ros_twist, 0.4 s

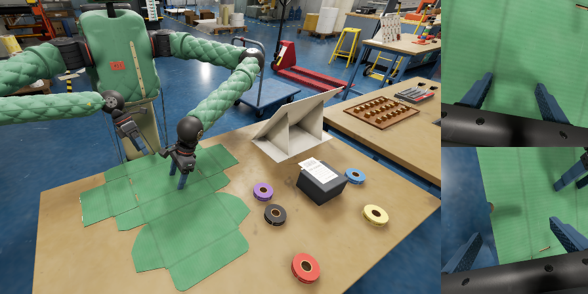R 641 -76 58, 41 25 -88, 89 10 45, 109. L 822 -1 18, 1 -34 -94, -100 -3 0, 70. Base. Camera 1384 -137 611, -68 39 -62, 49 87 1

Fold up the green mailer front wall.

right_twist: {linear: {x: 0.013, y: 0.004, z: -0.021}, angular: {x: 0.02, y: -0.01, z: 0.01}}
right_gripper: {position: 0.109}
left_twist: {linear: {x: 0.002, y: 0.000, z: -0.004}, angular: {x: 0.00, y: 0.00, z: 0.00}}
left_gripper: {position: 0.070}
cmd_vel: {linear: {x: 0.000, y: 0.000}, angular: {z: 0.000}}
